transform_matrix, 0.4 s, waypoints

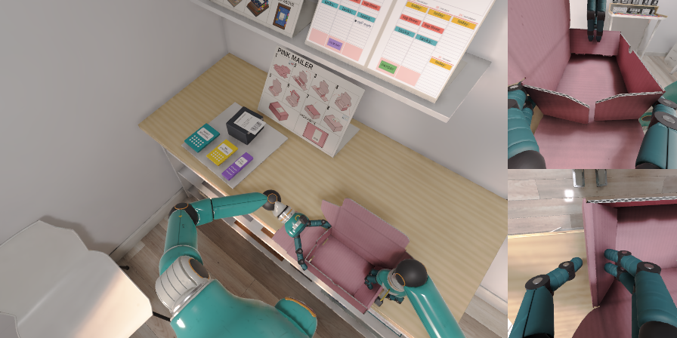R 421 -116 65, 0 13 -99, 2 99 13, 31, tips 0 -23 146, 12 25 147, -12 25 147. L 424 101 42, 0 -93 -37, -100 0 0, 126, tips 0 89 136, 12 -87 138, -12 -86 139. Base. Camera 33 -82 1190, 36 42 -84, 66 -75 -9
right matrix: -1.000 0.019 -0.002 0.421 0.019 0.991 0.131 -0.116 0.004 0.131 -0.991 0.065; gripper: 0.031; thumb: 0.000 -0.023 0.146; index: 0.012 0.025 0.147; middle: -0.012 0.025 0.147
left matrix: -0.001 -1.000 -0.003 0.424 -0.369 0.003 -0.930 0.101 0.930 0.001 -0.369 0.042; gripper: 0.126; thumb: 0.000 0.089 0.136; index: 0.012 -0.087 0.138; middle: -0.012 -0.086 0.139
base: 0.000 0.000 0.000

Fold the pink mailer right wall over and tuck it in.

right matrix: -1.000 0.018 -0.010 0.421 0.018 0.999 -0.043 -0.116 0.009 -0.044 -0.999 0.042; gripper: 0.027; index: 0.012 0.020 0.147; middle: -0.012 0.021 0.147
left matrix: -0.001 -1.000 -0.005 0.424 -0.370 0.005 -0.929 0.100 0.929 0.001 -0.370 0.042; thumb: 0.000 0.088 0.137; index: 0.012 -0.086 0.138; middle: -0.012 -0.085 0.139
